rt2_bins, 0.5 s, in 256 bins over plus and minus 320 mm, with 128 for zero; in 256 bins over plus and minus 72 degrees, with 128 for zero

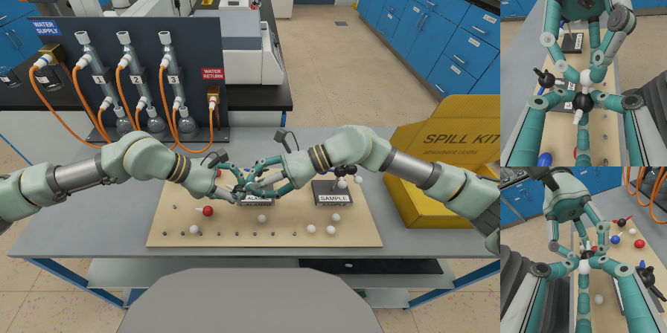R 442 -7 936, -7 86 -50, 69 -32 -65, 17, tips 0 -16 146, 15 8 146, -15 8 146. L 447 30 908, 13 -74 -66, -86 -41 29, 26, tips 0 20 144, 18 -11 145, -18 -12 145. Base. Head 0 48. Camera 105 0 1384, 66 0 -75, 0 -100 0

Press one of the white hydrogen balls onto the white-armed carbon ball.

0 129 130 126 128 128 128 221 128 134 124 122 124 121 134 124 121 128 128 128 128 128 128 235 128 128 128 128 128 128 128 128 128 128 128 128 128 128
